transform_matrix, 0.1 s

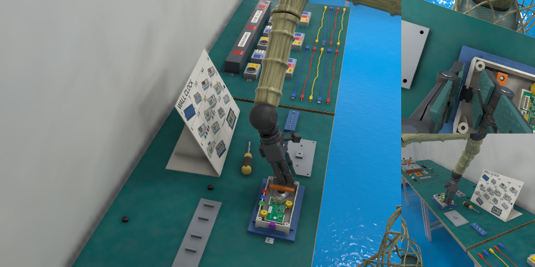R 511 -102 57, -40 1 -92, 3 100 0, 22. Base. Camera 480 1161 1105, 20 -79 -58, -97 -25 0
matrix: -0.917 0.033 -0.397 0.511 0.031 0.999 0.012 -0.102 0.397 -0.001 -0.918 0.057; gripper: 0.022
base: 0.000 0.000 0.000

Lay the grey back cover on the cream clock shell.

matrix: -0.918 0.033 -0.396 0.511 0.031 0.999 0.012 -0.102 0.396 -0.001 -0.918 0.058; gripper: 0.028
